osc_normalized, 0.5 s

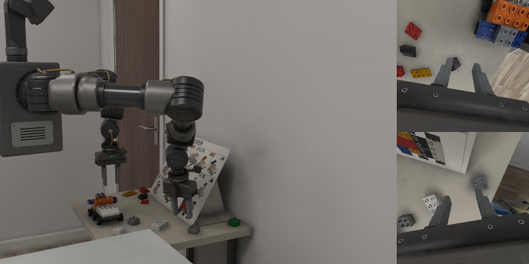R 490 -297 64, 16 7 -98, 37 -93 0, 48. L 385 61 103, 0 0 -100, -100 7 0, 39. Base. Camera -253 -1456 571, 56 81 -16, 82 -57 1

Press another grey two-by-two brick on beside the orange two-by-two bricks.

[0.134, -0.175, -0.107, 0.044, -0.089, 0.250, 0.13, 0.226, 0.197, -0.067, 0.000, 0.000, 0.000, 0.30, 0.000, 0.000, 0.000]
